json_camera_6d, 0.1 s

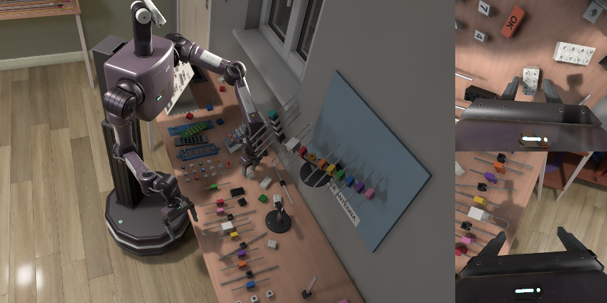R -175 306 1533, 26 86 43, -70 48 -53, 110. L 103 96 1874, -9 68 73, 77 -42 49, 50. Base. Camera 1448, 9 -68 -73
{"right": {"position": [-0.175, 0.306, 1.533], "rotation": [0.659, 0.162, -0.735, -0.704, 0.477, -0.526], "gripper": 0.110}, "left": {"position": [0.103, 0.096, 1.874], "rotation": [-0.634, -0.602, 0.486, 0.768, -0.416, 0.487], "gripper": 0.050}, "base": [0.000, 0.000, 0.000]}

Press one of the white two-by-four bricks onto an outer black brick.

{"right": {"position": [-0.175, 0.307, 1.533], "rotation": [0.659, 0.163, -0.735, -0.704, 0.477, -0.526], "gripper": 0.110}, "left": {"position": [0.103, 0.100, 1.877], "rotation": [-0.635, -0.601, 0.486, 0.768, -0.417, 0.486], "gripper": 0.050}, "base": [0.000, 0.000, 0.000]}
